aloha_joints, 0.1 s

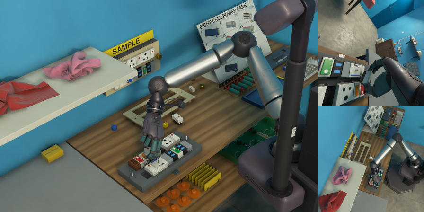R joints 1 56 72 91 -9 55 -112, 320 429 97, 9 40 -91, -95 30 4, 40, tips 15 20 124, 23 75 125, 7 75 125, -10 42 56, -22 42 51. Torso joints 573. Base. Camera -785 955 1148, 73 -38 -57, -50 -87 -5
[0.026, 0.977, 1.251, 1.597, -0.153, 0.951, -1.957, 0.42, 0.015, 0.020, 0.124, 0.023, 0.075, 0.125, 0.007, 0.075, 0.125, -0.010, 0.042, 0.056, -0.022, 0.042, 0.051, 0.573, 0.000, 0.000, 0.000]

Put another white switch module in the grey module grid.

[-0.128, 1.014, 1.257, 1.507, -0.214, 1.115, -2.049, 0.27, 0.016, 0.034, 0.121, 0.023, 0.067, 0.124, 0.006, 0.069, 0.124, -0.010, 0.042, 0.056, -0.021, 0.042, 0.051, 0.573, 0.000, 0.000, 0.000]
